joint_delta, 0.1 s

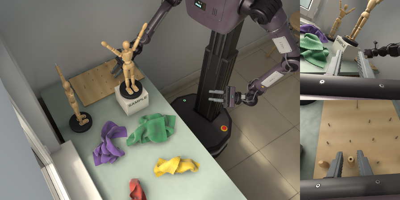R joints -26 19 2 75 4 -2 -153, 377 -417 794, 74 -19 -64, -25 -97 0, 27. L joints -21 38 -65 65 56 66 -108, 193 151 911, 64 -76 12, -72 -54 43, 30. Torso joints 934. Base. Camera 1091 573 2207, -41 -40 -82, -68 73 -2

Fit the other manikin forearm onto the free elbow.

R525508472451517524515500 B500500500
